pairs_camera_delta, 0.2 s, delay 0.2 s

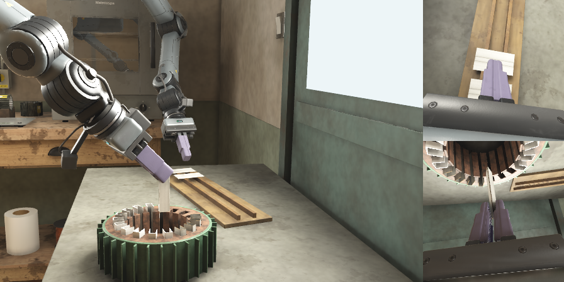R -88 53 782, 60 64 47, -50 -16 85, 10. L -74 42 1324, 28 81 -51, -91 6 -40, 0. Base. Camera 353, 1 -98 -18

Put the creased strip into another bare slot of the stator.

R: position x=+20 y=+2 z=+11 rotation rx=+4.2 ry=+1.4 rz=-7.5 grip=-3 | L: position x=+0 y=+0 z=+0
